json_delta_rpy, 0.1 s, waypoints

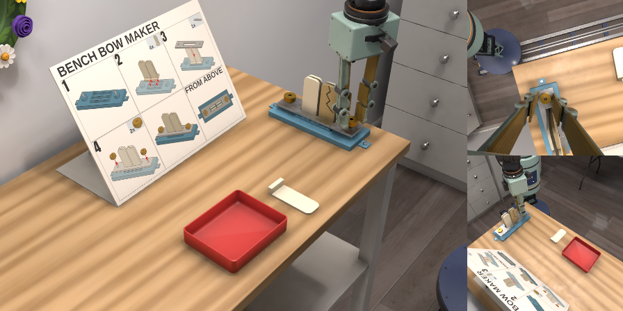R 525 -266 68, 0 0 -100, 100 -8 0, 38. Base. Camera 1419 653 881, -43 -68 -60, -85 53 1

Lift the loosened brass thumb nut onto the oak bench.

{"arm": {"position": {"x": -0.1, "y": 0.6, "z": -0.6}, "rotation": {"roll": 0.0, "pitch": 0.0, "yaw": 8.0}, "grip": 0.12}}
